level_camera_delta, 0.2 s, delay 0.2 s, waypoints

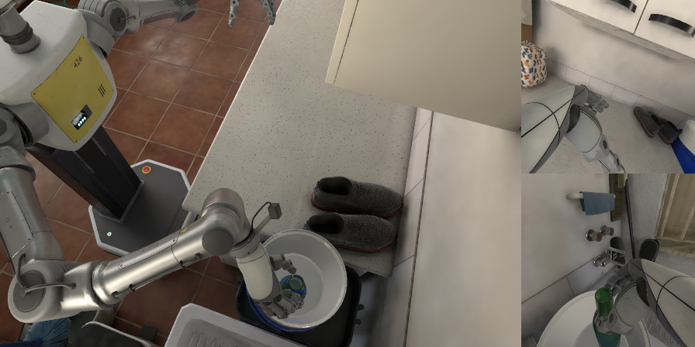R 75 719 112, 60 80 2, 3 0 -100, 48, tips 13 18 134, 25 83 135, 6 82 135, -11 83 131. L -23 652 861, 12 59 -80, -99 0 -15, 104, tips 9 10 133, 25 -112 135, 7 -113 135, -11 -113 131. Camera 1856, 1 88 47, 100 -1 0

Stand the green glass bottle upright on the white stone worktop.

R500499500500500500490t501505500i500495500m500495500r500495500 L501501501
